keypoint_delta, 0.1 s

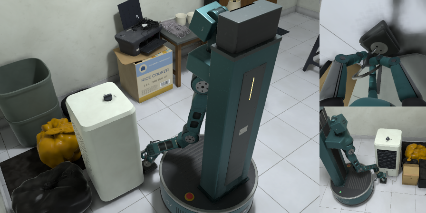R -135 1448 1231, -39 89 23, -56 -3 -83, 17, tips 0 -24 152, -1 0 141, -23 13 152. Camera 1525, -2 64 77, 100 4 0

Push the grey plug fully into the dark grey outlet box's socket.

R502506498492499488509500514t500519491i500500499m528487485
